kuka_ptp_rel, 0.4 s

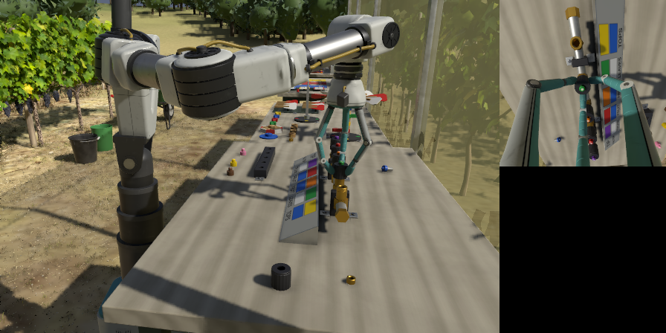R joints 87 58 -71 91 -94 102 81, 552 -306 98, -1 0 -100, -66 75 1, 25, tips 0 -19 199, 16 10 199, -16 10 200. Torso joints 301. Base. Camera 328 -1156 387, 2 95 -31, 100 -2 0

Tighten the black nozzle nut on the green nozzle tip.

PTP_REL {A1 -1.14, A2 -0.06, A3 1.67, A4 0.55, A5 -0.94, A6 0.62, A7 46.39}
GRIP(10.2)
SET_index({index_x 0.3, index_y -1.1, index_z 0.0})
